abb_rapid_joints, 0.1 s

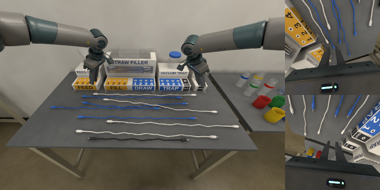R joints 114 29 -127 89 -89 89 -52, 681 -337 152, 5 -50 -86, 97 24 -8, 22. L joints 115 29 -125 86 -82 85 -56, 693 310 154, 4 36 -93, -97 24 5, 22. Torso joints 697. Base. Camera 139 1 567, 73 1 -69, 2 -100 0
T_ROB_R: MoveAbsJ [114.3,29.2,-126.6,89.3,-88.7,89.3,-52.1], vmax, fine, tool0;
T_ROB_R: g_MoveTo 22.1;
T_ROB_L: MoveAbsJ [114.6,29.1,-125.4,85.5,-82.2,84.6,-55.6], vmax, fine, tool0;
T_ROB_L: g_MoveTo 22.1;
Set_torso [697.3];
Set_base [0.0,0.0,0.0];

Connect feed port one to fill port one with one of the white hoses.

T_ROB_R: MoveAbsJ [105.4,23.8,-126.1,76.4,-92.4,90.2,-44.0], vmax, fine, tool0;
T_ROB_L: MoveAbsJ [107.0,26.8,-125.4,76.2,-86.0,84.2,-47.8], vmax, fine, tool0;
Set_base [-0.1,0.0,0.0];
